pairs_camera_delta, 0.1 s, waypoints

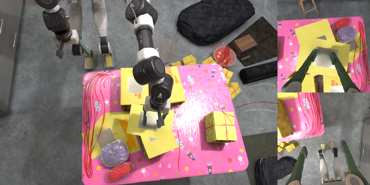R -321 -192 931, -4 33 94, -99 8 -7, 124. L 62 138 847, -9 64 77, -99 -15 2, 50. Camera 1035, 4 -33 -94

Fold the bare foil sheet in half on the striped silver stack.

R: position x=+0 y=+0 z=+0 | L: position x=+1 y=+0 z=+1 rotation rx=+0.2 ry=-0.2 rz=+0.4
